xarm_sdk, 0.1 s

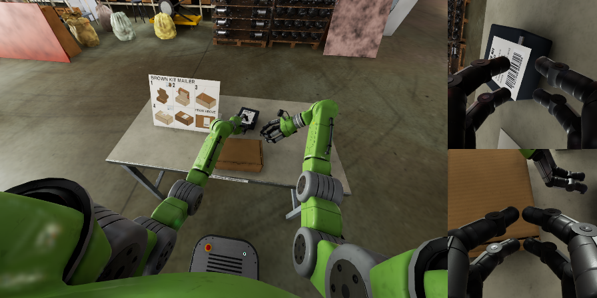R 615 -119 157, 4 71 -70, 100 -6 0, 2, tips 18 -10 145, 18 8 145, -18 8 145, -18 -11 145. L 736 -13 102, 74 -41 -53, -62 -12 -78, 23, tips 19 20 147, 18 -20 147, -18 -20 147, -18 20 147. Base. Camera 108 9 708, 58 9 -81, 14 -99 0
right.set_servo_cartesian([614.9, -118.9, 156.8, -180.0, -45.3, 86.4])
right.set_gripper_position(15)
right.move_thumb(18.4, -10.2, 145.4)
right.move_index(18.4, 7.9, 144.7)
right.move_middle(-18.4, 8.2, 145.2)
right.move_ring(-18.4, -10.6, 145.0)
left.set_servo_cartesian([736.1, -13.1, 102.2, -124.4, -19.9, -105.6])
left.set_gripper_position(158)
left.move_thumb(18.9, 19.6, 146.7)
left.move_index(18.4, -19.9, 146.5)
left.move_middle(-18.4, -19.8, 146.8)
left.move_ring(-18.4, 19.8, 146.7)
base.move(0.0, 0.0, 0.0)

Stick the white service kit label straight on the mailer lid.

right.set_servo_cartesian([614.3, -117.3, 156.5, -180.1, -45.1, 86.5])
right.set_gripper_position(66)
right.move_thumb(18.4, -12.8, 147.0)
right.move_index(18.4, 13.3, 146.7)
right.move_middle(-18.4, 12.6, 147.1)
right.move_ring(-18.4, -12.7, 146.9)
left.set_servo_cartesian([740.8, -12.9, 103.3, -118.7, -8.0, -107.5])
left.move_index(18.4, -20.0, 146.5)
left.move_middle(-18.4, -19.9, 146.7)
left.move_ring(-18.4, 19.8, 146.6)
base.move(0.2, 0.1, 0.0)
